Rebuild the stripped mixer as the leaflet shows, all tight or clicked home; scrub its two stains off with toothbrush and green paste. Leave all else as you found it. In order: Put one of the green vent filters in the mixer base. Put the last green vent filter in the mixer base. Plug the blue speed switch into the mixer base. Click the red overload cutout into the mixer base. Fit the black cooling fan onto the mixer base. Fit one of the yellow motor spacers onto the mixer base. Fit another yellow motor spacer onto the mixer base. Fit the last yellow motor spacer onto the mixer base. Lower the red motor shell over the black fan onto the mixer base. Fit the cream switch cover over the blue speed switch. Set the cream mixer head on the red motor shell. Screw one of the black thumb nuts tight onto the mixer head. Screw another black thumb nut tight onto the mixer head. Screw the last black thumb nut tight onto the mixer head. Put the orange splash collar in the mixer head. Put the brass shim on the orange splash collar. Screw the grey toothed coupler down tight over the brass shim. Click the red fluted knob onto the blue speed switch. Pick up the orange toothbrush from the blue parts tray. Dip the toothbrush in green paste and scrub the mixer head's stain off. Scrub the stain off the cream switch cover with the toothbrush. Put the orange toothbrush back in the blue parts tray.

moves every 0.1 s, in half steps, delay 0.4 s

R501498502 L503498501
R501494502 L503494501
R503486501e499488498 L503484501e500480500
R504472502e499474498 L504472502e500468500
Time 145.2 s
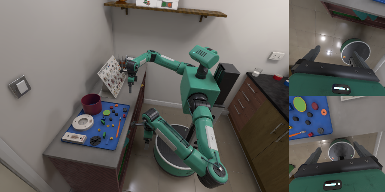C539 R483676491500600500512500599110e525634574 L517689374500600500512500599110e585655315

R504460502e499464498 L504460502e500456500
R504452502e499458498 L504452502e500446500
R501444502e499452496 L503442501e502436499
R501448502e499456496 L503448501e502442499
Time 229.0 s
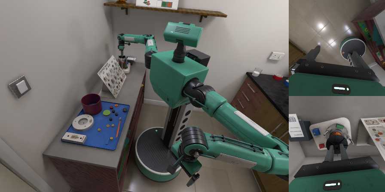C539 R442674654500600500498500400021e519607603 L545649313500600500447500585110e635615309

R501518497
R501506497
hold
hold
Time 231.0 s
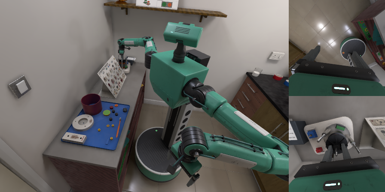C539 R442687654500600500498500400031e518613603 L545649313501600500447500585110e635615309

R494406424499478498500e531466496
R492424404499470498500e531472496
R490442390500466500500e531478496
R490456380498464501500e522484497
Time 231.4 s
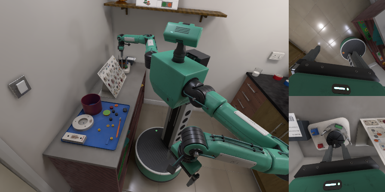C539 R441672651500600500501500400031e521606603 L545649313501600500447500585110e635615309

R493468376497462499500e518492498
R493478376497462499500e509496499
R493486374499462498500e500500500
R495492372499460498500e491504501
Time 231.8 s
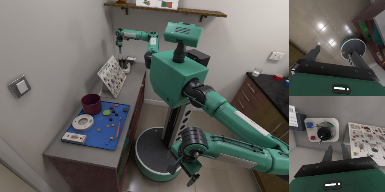C539 R439655632500600501521501402031e528600602 L545649313501600500447500585110e635615309

R495496372497460499500
R498502373497462499500
R499506375498460501500e470506502
R500510374498460501500e461514503
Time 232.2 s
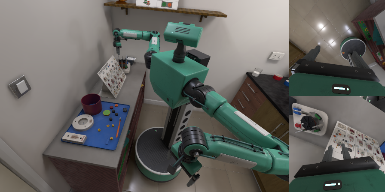C539 R437650605501600501547500412031e530598602 L545649313501600500447500585110e635615309

R500512374497460499500e448512502
R501514375497460499500e440510500
R503518374497462499500e430510497
R505520377497462499500e419514492
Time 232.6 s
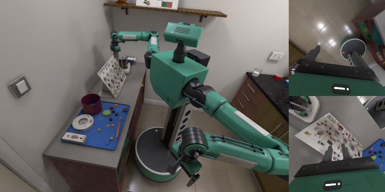C539 R436650578500600501571501430031e526599602 L545649313501600500447500585110e635615309

R506522379497462499500e413518490
R508524378498462501500e403516482
R508526378500462500500e391522476
R509528379500462500500
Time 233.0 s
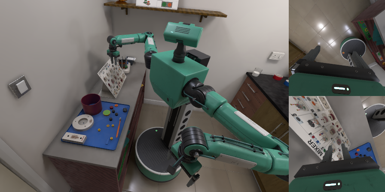C539 R436653550500600501589500454031e513601602 L545649313501600500447500585110e635615309

R510530381497462499500
R512534383497462499500
R513536382498462501500
R514538383498464501500
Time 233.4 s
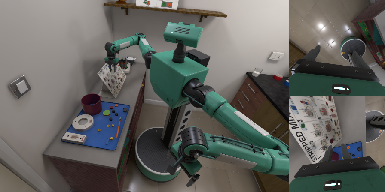C539 R437658523500600501598500481031e491605599 L545649313501600500447500585110e635615309

R515538385499464498500
R515542385499464498500e396546399
R515544388498464501500
R518546388498464501500
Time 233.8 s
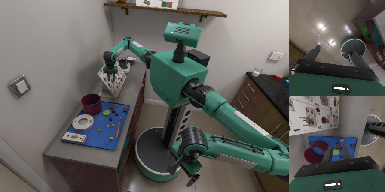C539 R439665500500600500600500506031e465613586 L545649313501600500447500585110e635616309

R519552390498464501500
R518556393498466501500
R519560394499466498500
R520566399499468498500e467542389
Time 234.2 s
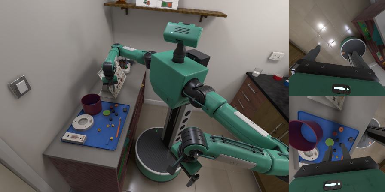C539 R442675471500600501593500536031e442623564 L545649313501600500447500585110e635616309

R519572404498470501500e479544395
R517580415498472501500e491548409
R516588428498476501500
R512584450498484501500
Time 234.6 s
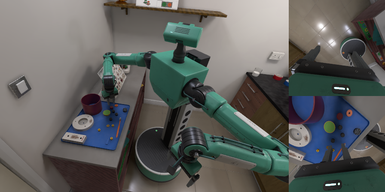C539 R446687447500600501580499560031e430635539 L545649313501600500447500585110e635616309

R506570474497492499500
R502546492497496499500
hold
hold
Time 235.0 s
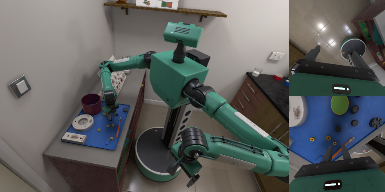C539 R450705428500600501566499575031e427645518 L545649313500600500447500585110e635616309

R499498503
hold
hold
hold
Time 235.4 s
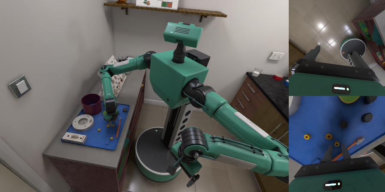C539 R451716424500600500562500578031e429650514 L545649313500600500447500585110e635617309

R502498506
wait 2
R499502503
R499516503
R498530504500498500500
